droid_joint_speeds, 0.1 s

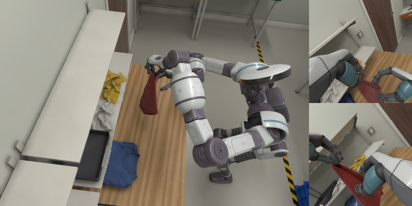R joints 94 39 -48 138 13 -82 140, 707 -12 1129, 61 77 -19, 79 -62 1, 37, tips 21 29 153, 30 87 155, 6 87 154. L joints 153 36 -82 98 92 -75 36, 740 0 1243, 7 -5 -100, -85 52 -9, 0, tips 22 -52 151, 30 -71 153, 6 -68 152. Torso joints 295. Base. Camera 713 890 2194, 1 -59 -81, -99 -10 7

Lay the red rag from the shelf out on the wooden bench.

[0.04, -0.09, -0.06, -0.02, -0.05, -0.06, 0.01, 0.68, 0.000, 0.000, 0.000, 0.000, 0.000, 0.000, 0.000, 0.000, 0.000, 0.00, 0.00, 0.00, 0.00, 0.00, 0.00, 0.00, 1.00, 0.000, 0.000, 0.000, 0.000, 0.000, 0.000, 0.000, 0.000, 0.000, -0.001, 0.000, 0.000, 0.00]
